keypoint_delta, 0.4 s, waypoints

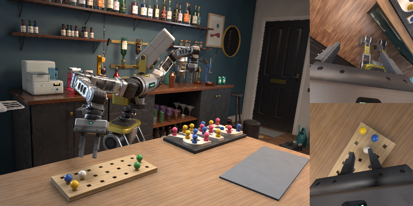R -211 365 835, -3 89 -45, -100 0 7, 37. L 266 190 1772, 0 100 0, -31 0 -95, 110. Base. Camera 473, 1 20 98, 100 -6 0

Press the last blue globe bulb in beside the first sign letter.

R456515461483498490485498506 L500499499500500500500500500
